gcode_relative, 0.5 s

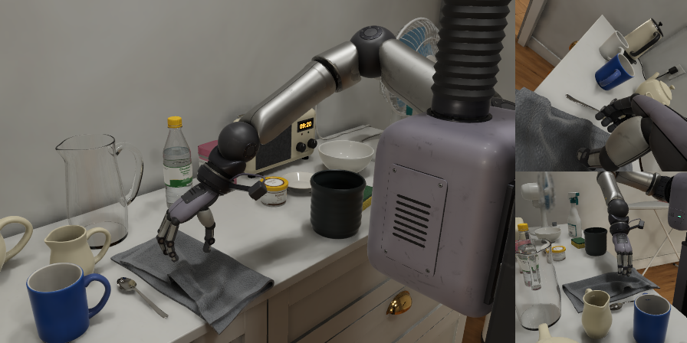R 419 127 76, 0 0 -100, 30 95 0, 44, tips 12 11 104, 18 68 105, 3 68 105, -10 68 103. Camera -201 529 516, 69 -62 -38, -67 -74 0

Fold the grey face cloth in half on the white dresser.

G91 G1 X2.9 Y-0.9 Z0.5 A-0.3 B0.1 C-1.4 S44.4
